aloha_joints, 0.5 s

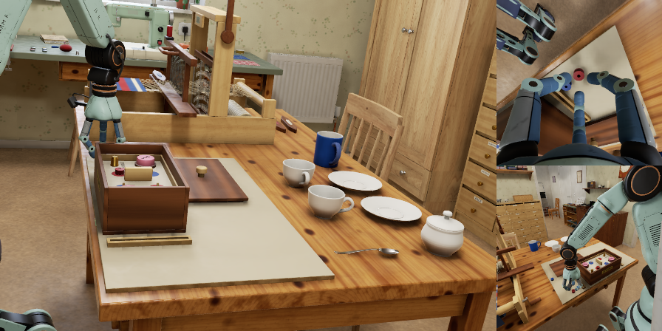R joints -33 7 125 -11 38 26, 304 197 52, 0 -1 -100, 96 26 0, 29, tips 0 -22 146, 19 11 146, -20 12 146. Torso joints 114. Base. Camera -51 -1200 524, 47 83 -31, 88 -45 12
[-0.571, 0.128, 2.175, -0.196, 0.671, 0.449, 0.21, 0.000, -0.022, 0.146, 0.019, 0.011, 0.146, -0.020, 0.012, 0.146, 0.114, 0.000, 0.000, 0.000]

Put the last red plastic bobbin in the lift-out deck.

[-0.568, 0.141, 2.186, -0.198, 0.642, 0.449, 0.20, 0.000, -0.023, 0.146, 0.019, 0.011, 0.146, -0.020, 0.012, 0.146, 0.114, 0.000, 0.000, 0.000]
